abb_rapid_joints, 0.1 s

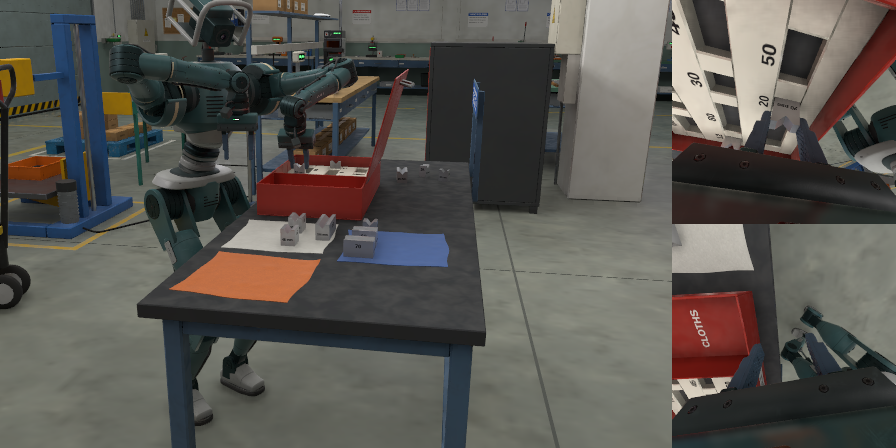R joints 122 47 -113 127 -72 79 -56, 345 -162 161, 0 0 -100, -76 -65 0, 59. L joints 104 19 -109 109 108 -94 25, 340 100 96, -19 34 -92, -87 -50 -1, 35. Torso joints 386. Base. Camera 1757 -1412 503, -62 74 -28, 77 64 1
T_ROB_R: MoveAbsJ [121.6,46.6,-112.6,127.0,-71.9,78.6,-56.0], vmax, fine, tool0;
T_ROB_R: g_MoveTo 59.0;
T_ROB_L: MoveAbsJ [103.5,19.5,-108.7,109.2,107.6,-93.7,25.5], vmax, fine, tool0;
T_ROB_L: g_MoveTo 35.4;
Set_torso [385.6];
Set_base [0.0,0.0,0.0];

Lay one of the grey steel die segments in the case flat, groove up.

T_ROB_R: MoveAbsJ [121.6,46.6,-112.6,127.0,-71.9,78.6,-55.9], vmax, fine, tool0;
T_ROB_L: MoveAbsJ [103.3,19.5,-108.9,109.2,107.3,-93.4,25.4], vmax, fine, tool0;
T_ROB_L: g_MoveTo 0.0;
Set_base [0.0,-0.1,0.0];
